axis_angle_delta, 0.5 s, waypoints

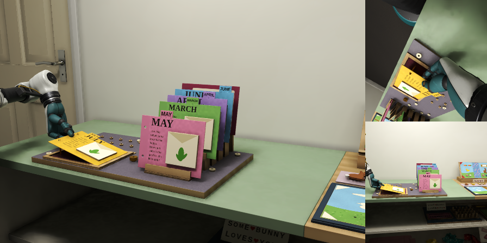R 337 -359 67, -41 -85 -32, 3 34 -94, 0, tips 12 40 124, 22 52 126, 2 50 124, -10 43 56, -20 38 54. Base. Camera -805 -974 400, 95 20 -23, 21 -98 -1

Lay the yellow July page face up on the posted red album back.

position: 0.0 0.0 -0.4; rotation: 0.97 0.18 -0.17 0.1; thumb: 0.3 2.9 -1.4; index: -0.2 -1.4 -0.6; middle: 0.4 -1.2 -0.7; ring: 0.0 0.0 0.0; little: 0.1 0.0 0.0
base: 0.0 0.0 0.0
